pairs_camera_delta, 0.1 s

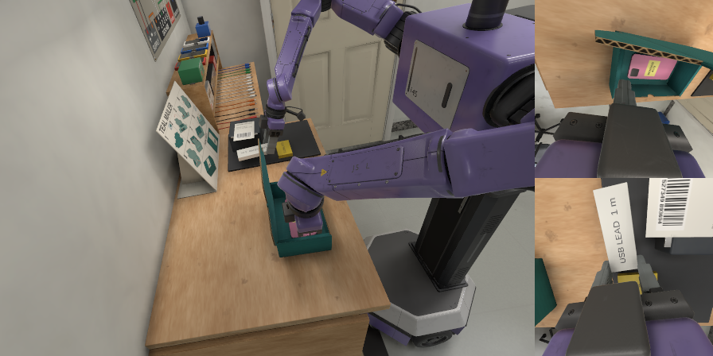R 5 -113 992, -16 77 62, -20 -64 74, 46. L 90 114 651, 13 52 85, -12 -84 53, 0. Base. Camera 642, -15 -73 -67

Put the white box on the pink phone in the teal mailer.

R: position x=+17 y=-16 z=-26 rotation rx=-1.6 ry=-7.7 rz=-7.2 grip=-10 | L: position x=+1 y=+0 z=-1 rotation rx=+0.0 ry=-0.1 rz=+0.1 grip=+1 | base forward=+0 left=+0 turn_left=+0.0
